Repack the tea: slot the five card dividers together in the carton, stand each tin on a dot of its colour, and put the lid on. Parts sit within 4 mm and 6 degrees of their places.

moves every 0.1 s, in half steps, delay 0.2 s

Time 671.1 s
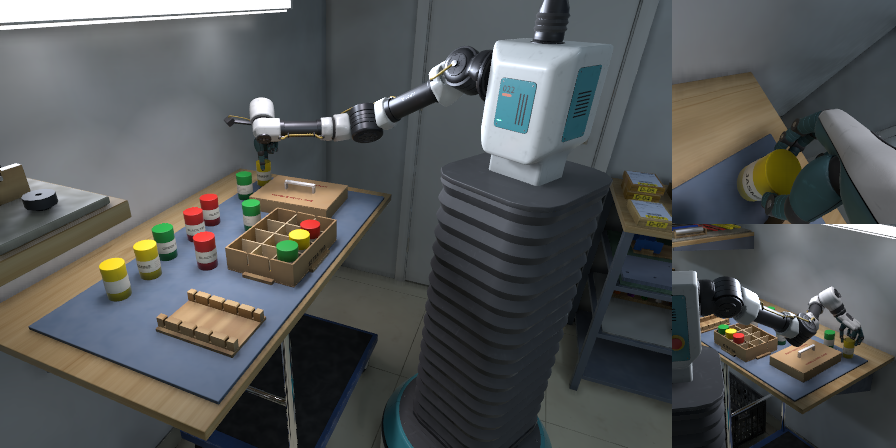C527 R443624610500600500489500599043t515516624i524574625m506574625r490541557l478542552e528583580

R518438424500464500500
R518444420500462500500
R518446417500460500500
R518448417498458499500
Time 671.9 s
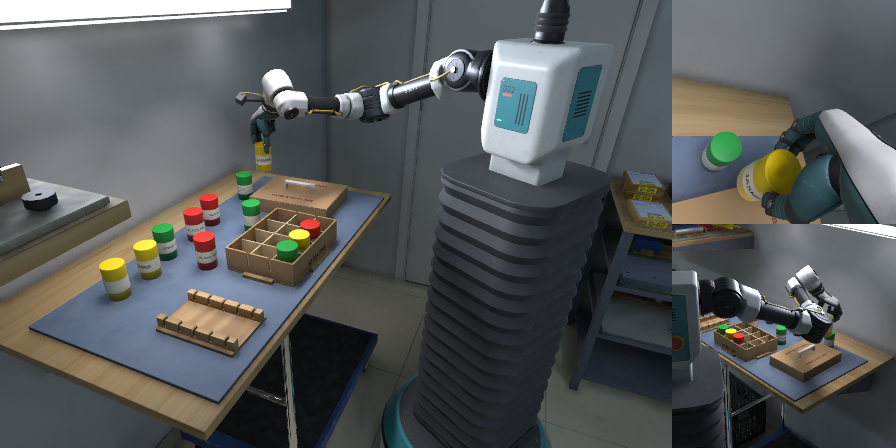C527 R448601582500600500444499583043t515516624i524574625m506574625r490542556l478542551e534573596

R527468415500460500500
R533478413498458499500
R540488413498460499500
R546494414500460500500
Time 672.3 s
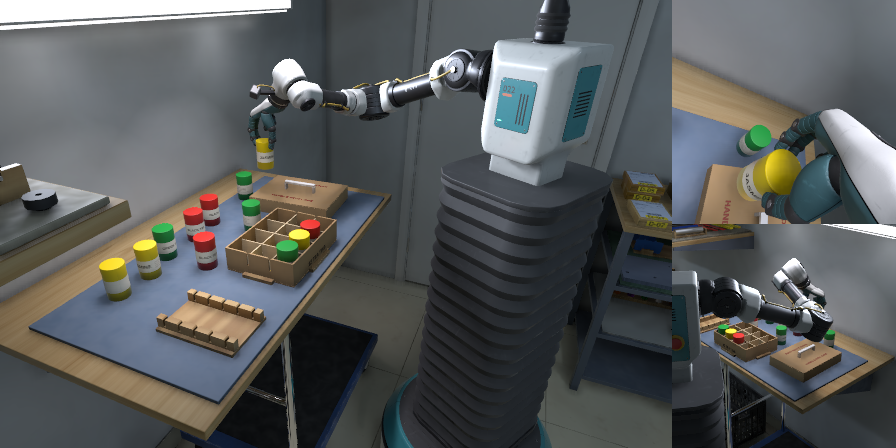C527 R453594565499600501423499564043t515516624i524574625m506574625r490542556l478542551e534571597

R552502416500460500500
R555506418498458499500
R558510422498460499500
R561512423500460500500
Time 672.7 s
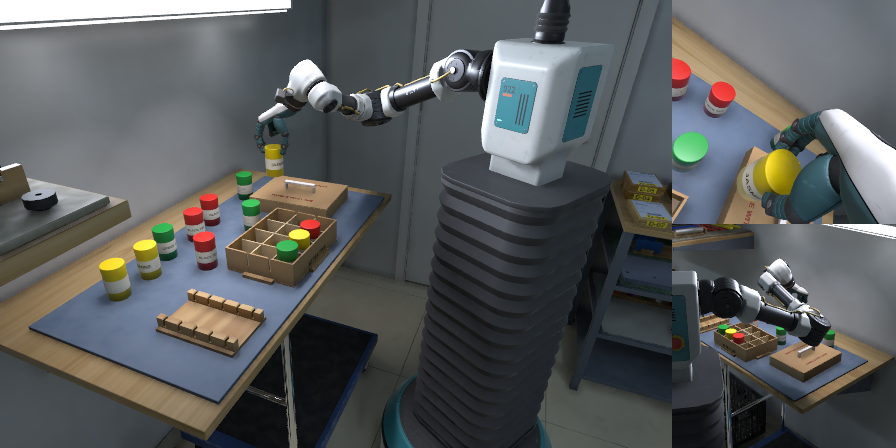C527 R463594548499600501408499539043t515516624i524574625m506574625r490542556l478542551e535575596

R563514424500460500500
R563512424500460500500
R563514424499460497500
R564514423499458497500
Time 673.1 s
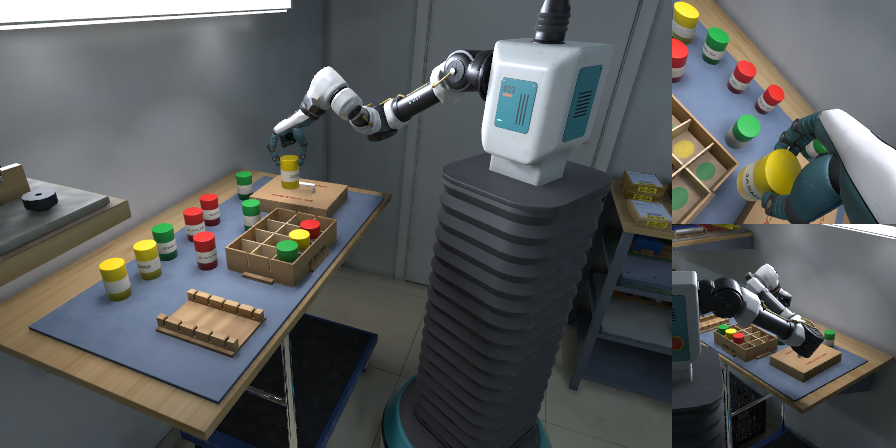C527 R475597534499600500401499512043t515516624i524574625m506574625r490542556l478542551e539585591

R566514424500458500500
R564512427500460500500
R555512436500466500500
R544508448500474500500
